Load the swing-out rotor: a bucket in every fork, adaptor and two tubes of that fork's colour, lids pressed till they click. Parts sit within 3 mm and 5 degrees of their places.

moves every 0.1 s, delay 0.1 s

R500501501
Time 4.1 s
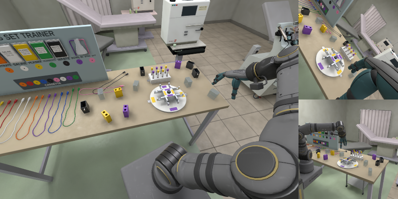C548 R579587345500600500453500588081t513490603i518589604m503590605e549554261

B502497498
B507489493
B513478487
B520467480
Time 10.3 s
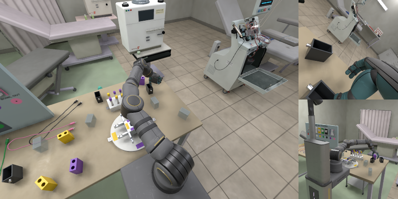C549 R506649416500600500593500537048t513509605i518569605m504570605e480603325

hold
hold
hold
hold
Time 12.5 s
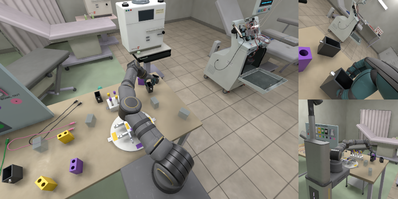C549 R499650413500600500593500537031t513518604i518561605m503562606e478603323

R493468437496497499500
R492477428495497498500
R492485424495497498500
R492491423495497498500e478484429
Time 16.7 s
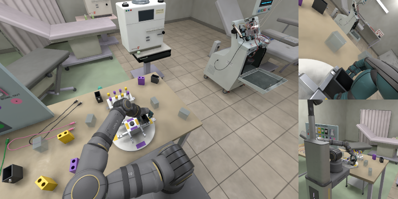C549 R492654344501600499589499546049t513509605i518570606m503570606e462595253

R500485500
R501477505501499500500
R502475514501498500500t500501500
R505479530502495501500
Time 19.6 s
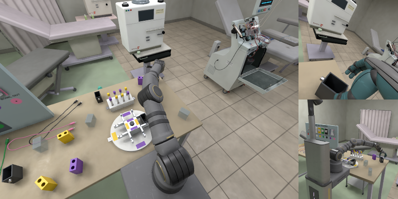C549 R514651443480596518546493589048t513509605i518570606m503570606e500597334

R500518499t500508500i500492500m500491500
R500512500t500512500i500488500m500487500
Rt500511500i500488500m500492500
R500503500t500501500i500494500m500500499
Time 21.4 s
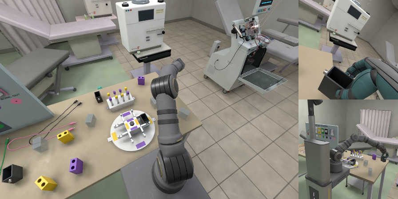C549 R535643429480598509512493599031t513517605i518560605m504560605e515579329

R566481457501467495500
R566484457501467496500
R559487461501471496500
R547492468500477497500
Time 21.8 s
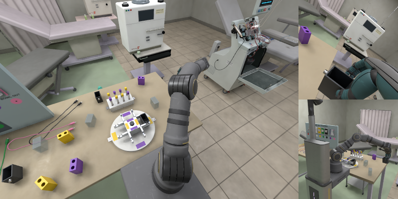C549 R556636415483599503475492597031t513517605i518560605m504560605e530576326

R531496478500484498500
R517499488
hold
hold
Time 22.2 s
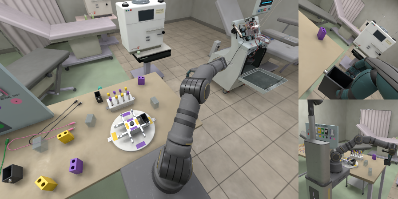C549 R568634407486599501454493589031t513517605i518560605m504560605e540579325

hold
hold
B500502500
B500508500
B500517500
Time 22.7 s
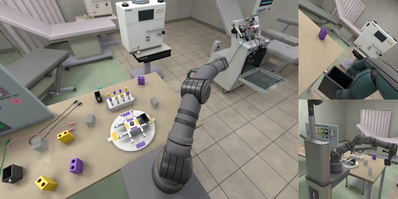C549 R569634406486599500454493589031t513517605i518560605m504560605e539579325

B500527500
B500537501
B500545501
B500552501
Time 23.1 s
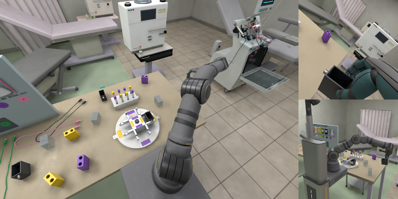C549 R567631406485599500454493589031t513517605i518560605m504560605e536576324

B500558500
B500564500
B500568501
B501571501
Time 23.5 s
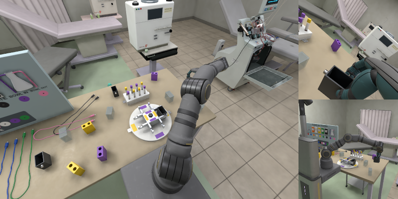C549 R566631405486599500455493589031t513517605i518560605m504560605e536576324

B501572501
Rm499494499 B500573500
B500572501
B500571501
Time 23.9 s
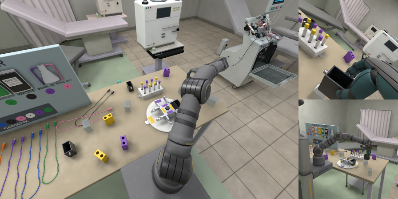C548 R568628404486599501455493589031t513517605i518560605m504560605e538573323

B500567501
B500562500
B500556500
B500550500
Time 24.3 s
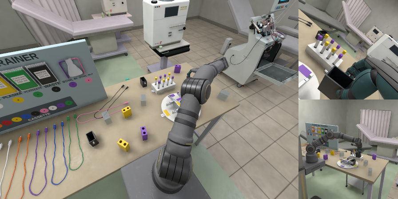C549 R564631407486599500454493589031t513517605i518560605m503560606e535577326

B500542501
B500534501
B500525500
B500515500
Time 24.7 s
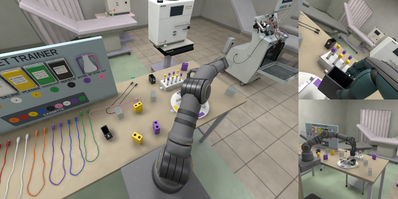C549 R568630407486599501456493589031t513517605i518560605m503560606e538575326

hold
hold
hold
hold
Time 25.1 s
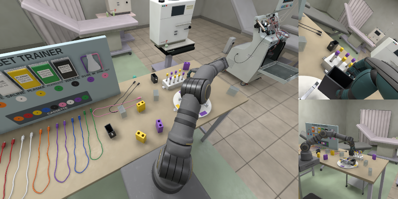C549 R572632406486599500455493589031t513517605i518560605m503560606e543577325

R499502500
R499509499499499499500
R498517498499498499500
R498520498
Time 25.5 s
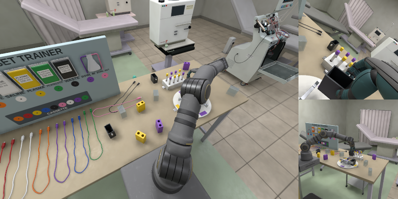C549 R572633406486599500454494589031t513517605i518560605m503560606e543577325

R498518499
R498513499
R497510499
R498508499499500501500
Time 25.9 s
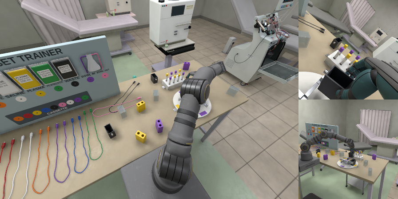C549 R571639405487599499453494588031t513517605i518560605m503560606e543578326

R499508499498500503500
R502510501497500505500
R504513502496500507500
R505517503496500508500
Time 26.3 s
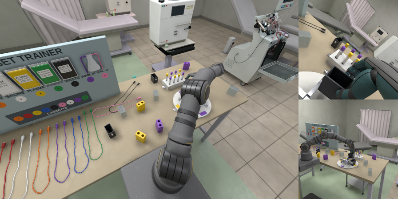C549 R571641405483599497453495588031t513517605i518560605m503560606e544580326

R506521503496500509500
R504524502
R502524501
R501520500
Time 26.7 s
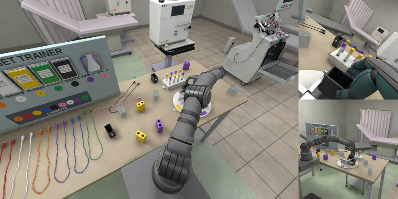C549 R572648406475596493453494588031t513517605i518560605m503560606e550590329

R500516500t500513497i499492498m501495498
R500511500t500504499i500497499m500498499
Rt500499500i500501500m500501500
Rt500499500i500502500m500502500
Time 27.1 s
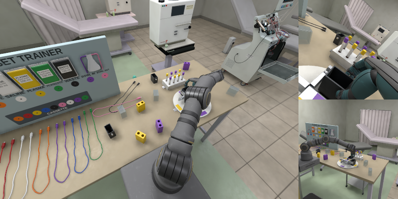C549 R573652406475596493453494588032t512515604i518560605m503560605e550591329

Rt500499500i500502500m500502500
Rt500498500i500502500m500503500
Rt500495500i500505500m500507500
Rt500493500i500507500m500508500
Rt500495500
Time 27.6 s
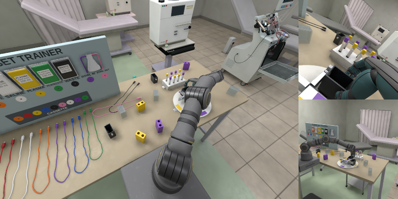C549 R573653406475596493454494588039t512513605i518564605m503564606e550591329

hold
hold
R499489500t500501500m500499500
R498477501500501500500
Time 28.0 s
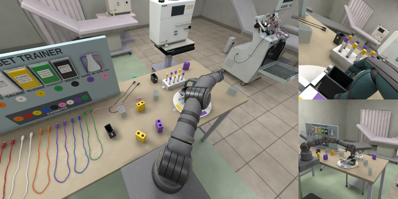C549 R573652406475596493454494588049t512508605i518570605m503570606e550591329

R490466506499507501500
R480463512498515502500
R467466521497526504500
R456472527497535505500
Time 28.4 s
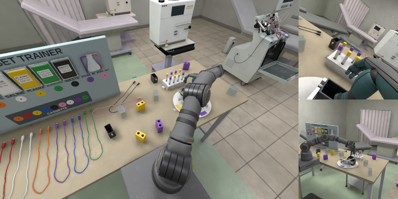C549 R567641409472596495466495594048t512509605i518570605m503569606e545583328

R449479531498541506500e446463491
R446484532498543506500
R446488532499543507500
R446492532500543507500
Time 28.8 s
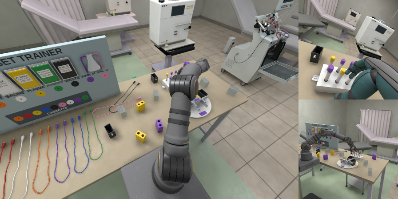C549 R553635418467594505505497600048t512509605i518570605m503569606e532574326

R445496532501543507500
R445499533501544506500
R445504533502544506500
R444509534504544506500
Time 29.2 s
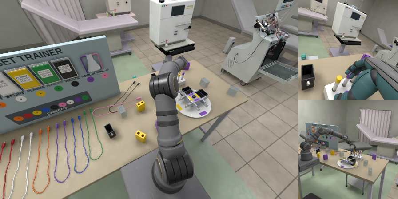C549 R536633429466592521551499586048t512509605i518570605m503569606e514572325

R445519532505542505500
R447529530505539504500
R458535523504530503500
R471535515503521502500
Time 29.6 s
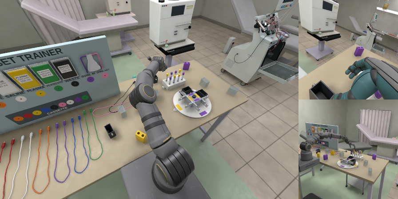C549 R520639440475589538584500555048t512509605i518570605m503569606e495589328

R485525507
R494514503
R498505501501502501500
hold
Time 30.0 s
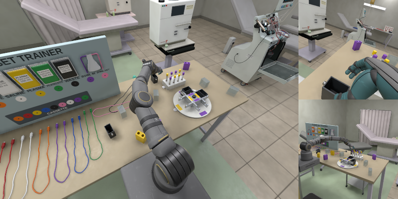C549 R514646443479588543590500543048t512509605i518570605m503569606e493602331

R500501500
R500501500500500500500
R501506500
R501514500
R501521500
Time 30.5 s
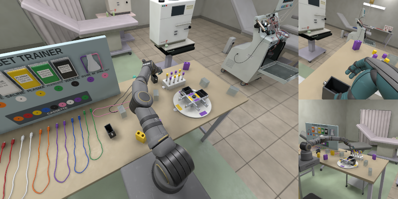C549 R514646443479587544591500542048t512509605i518570605m503569606e493602331

R500525500
R500522500t500506500i500494500m500494500
R500515500t500511500i500489500m500488500
Rt500512500i500488500m500487500
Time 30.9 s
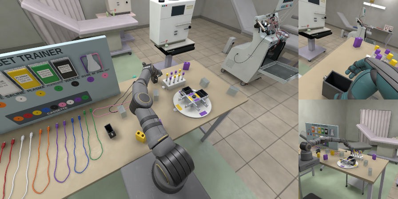C549 R514653443479587544591500542046t512510605i518569605m503568606e492605331

Rt500501500i500499500m500499500
Rt501506499i500498500m501500499
Rt501513497i499495498m501498498
R500502500t501516496i499491498m500495498
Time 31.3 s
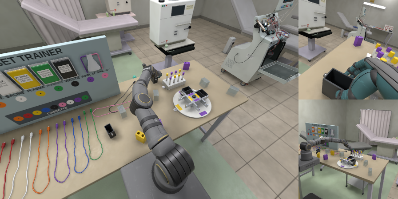C549 R514655443479587544591500542033t513517605i518562605m504562605e492606332

hold
R501499500t501516496i500489498m500492498
R501489499
R502476499e498490496
R505456495500497500500
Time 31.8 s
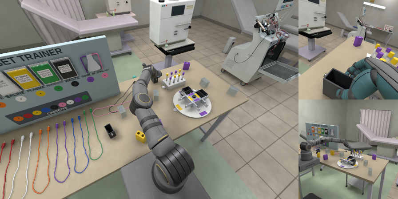C549 R514653443479587544591500542031t513518604i518561605m503561605e492605331

R511441490500494499500
R521433481500488499500
R531436472499482499500
R542448462498476499500
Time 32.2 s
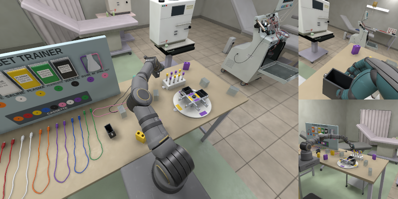C549 R518635439476588542587500549031t513518604i518561605m503561605e491595328

R549462454497471499500
R555477449497467498500e552431468
R557487446498465497500e560444470
R557495445499464497500
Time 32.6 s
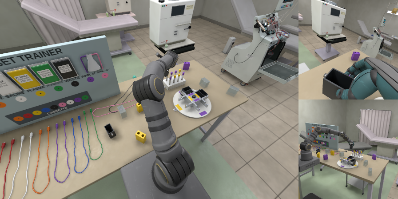C549 R536623422465589528564501577031t513518604i518561605m503561605e506567317

R557501445499463496500
R558506445499463496500
R559510446500463496500
R559513446500464497500
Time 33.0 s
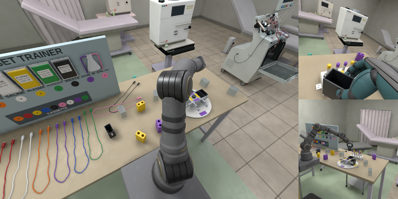C549 R551624406460591514534500594031t513518604i518561605m503561605e520560312

R559516446500464497500
R559518446499464497500
R558519445499465497500e544525516
R556520446500466497500
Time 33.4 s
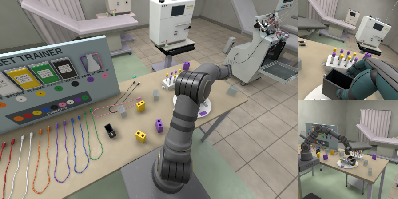C549 R572629386462592496490500599031t513518604i518561605m503561605e538565315

R552520449500468498500
R543519459501473498500
R531517470500480499500
R517512483
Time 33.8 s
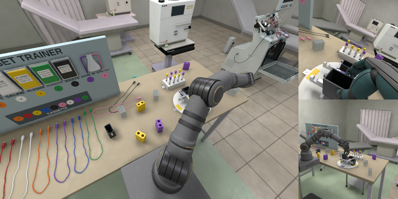C549 R586634373466593486462499592031t513518604i518561605m503561605e548572318

hold
hold
R500502500
R500501500t500516497m500493499
hold
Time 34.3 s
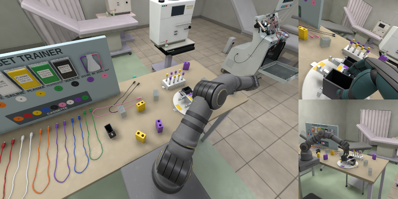C549 R589636370467593484456500590031t513518604i518561605m503561605e553575318

R500502500500499500500
R501505501499498502500
R500508500
R499509500499498502500
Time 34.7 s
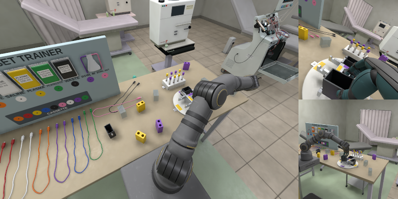C549 R589637370467593484455500589031t512517605i518561605m503561606e553576318

R498508499499499501500
R498508500499499502500
R500509500498500504500
R503511502497500506500
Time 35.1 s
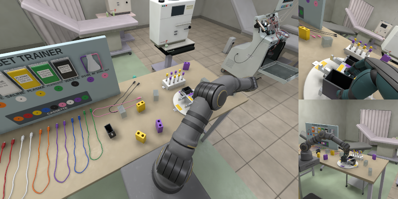C549 R589639369466592482453500588031t512517605i518561605m503561606e554578319

R505516502496500508500
R506520503495500509500
R505524502496500508500
R503524502
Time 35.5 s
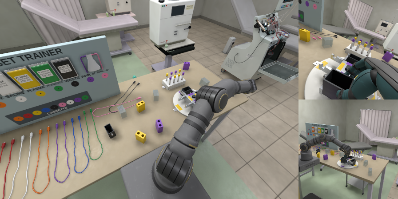C549 R590643370459588478453500588031t512517605i518561605m503561606e559584320

R501522501
R500518501
R500514500t501509498i500495499m500497499
R500509500t500501500i500499500m500499500
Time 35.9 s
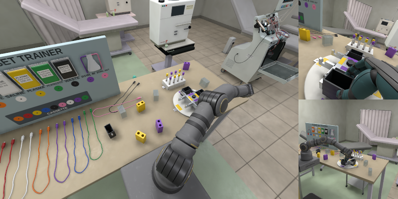C549 R591651370455586476453500588031t512517605i518561605m503561606e562591321

Rt500499500i500501500m500501500
Rt500498500i500502500m500502500
Rt500498500i500502500m500503500
Rt500497500i500503500m500503500
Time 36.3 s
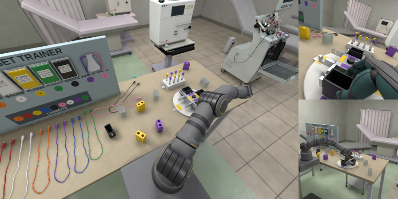C549 R591652370455586477453500588035t512515605i518563605m503563606e562591321

Rt500493500i500508500m500510500
Ri500506500m500510499
Rm500511499
Rt501498500m500510499
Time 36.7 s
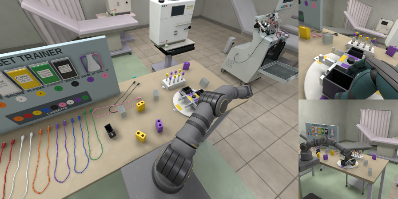C549 R591652370455586477453500588045t512510605i518569605m504565605e562591321

R498500502m500510500
R499492501
R497481501t500501500m499504501
R492476500500498499500m499501501
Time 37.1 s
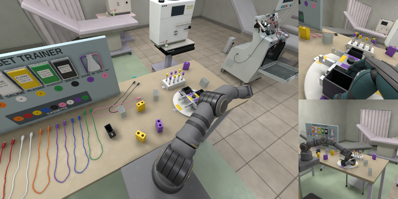C549 R591651370455586477453499588051t513508605i518569605m504574605e562590321

R483477498501495498500m500496501
R465483495502488497500m500496500e470470504
R446489492503481495500
R430493489504476494500
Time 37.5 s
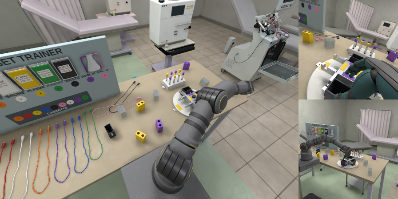C549 R587644370458587475449500586049t513509605i518569605m503571606e558584321

R422496486505473494500m500499500
R418498484505472494500
R416499483506471495500
R416501481506471495500
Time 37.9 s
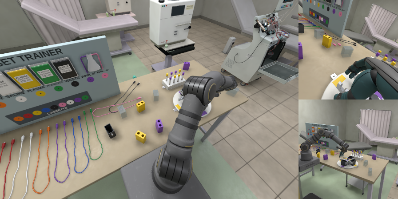C549 R561642365473592470425500566048t513509605i518569605m503570605e538567318

R417501480507471495500
R417502479507472496500
R418502478508472497500
R418503476508473498500
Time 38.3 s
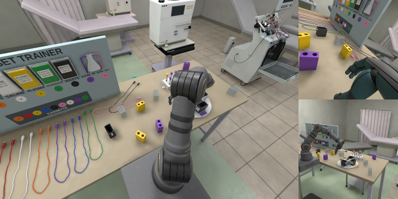C549 R538642360486595471410500543048t513509605i518569605m503570605e529560311

R419503475508473498500
R420503474508473499500
R421503474508473499500
R421504473508474500500
